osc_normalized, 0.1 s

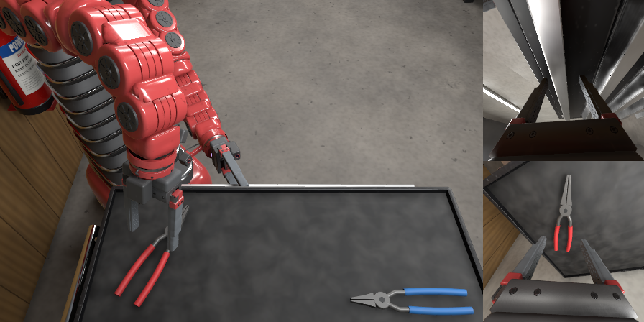R 745 -277 179, 11 -32 -94, 94 33 0, 70. L 738 -62 59, 95 -31 -1, 0 1 -100, 64. Camera 1066 -356 745, -46 41 -79, 69 72 -3

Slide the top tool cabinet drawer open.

[0.000, 0.000, 0.000, 0.000, 0.000, 0.000, -0.75, 0.000, 0.000, 0.000, 0.000, 0.000, 0.000, 0.40]
